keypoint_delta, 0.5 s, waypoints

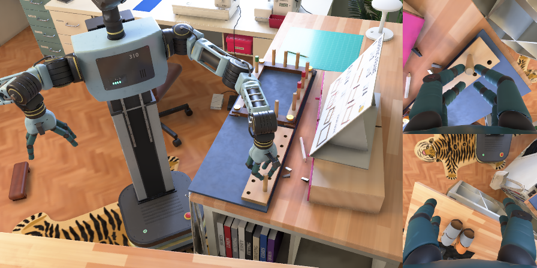R -534 831 871, 0 100 0, 94 0 34, 112, tips 19 -66 131, 19 66 131, -19 66 131, -19 -66 131. L 115 1021 881, 0 100 0, -92 0 -38, 14, tips 18 15 131, 19 -16 131, -19 -16 131, -19 15 131. Base. Camera 2049, -6 69 73, 100 9 0

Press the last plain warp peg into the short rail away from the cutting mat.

R500500500500500499500501499t500500500i500500500m500500500r500500500 L500478504512499504486499493t500473484i500539473m500539475r500462474 B500500500
